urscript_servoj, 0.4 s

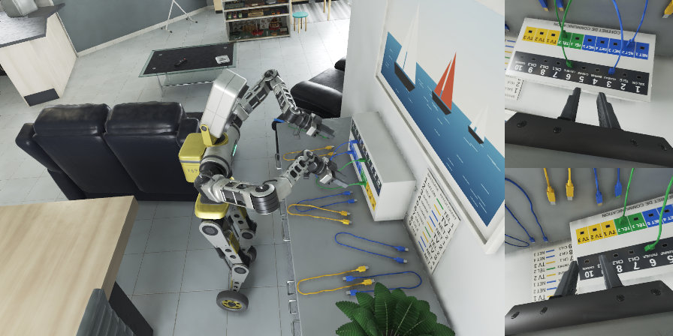R joints 110 31 -107 103 54 -63 80, 585 -81 1140, 78 8 -62, -11 99 -1, 38. L joints 124 45 -112 121 51 -68 87, 536 159 1202, 86 1 -50, 0 100 0, 30. Torso joints 473. Base. Camera 451 -1068 2114, -18 72 -67, 98 15 -10
servoj([1.9233, 0.5330, -1.8660, 1.8001, 0.9438, -1.0922, 1.3904]) # right
rq_move(168) # right
servoj([2.1570, 0.7872, -1.9492, 2.1130, 0.8858, -1.1947, 1.5257]) # left
rq_move(186) # left
set_torso([0.473])
set_base([0.000, 0.000, 0.0000])

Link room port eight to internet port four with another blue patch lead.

servoj([1.8007, 0.3766, -1.8934, 1.5813, 0.9789, -0.9779, 1.3121]) # right
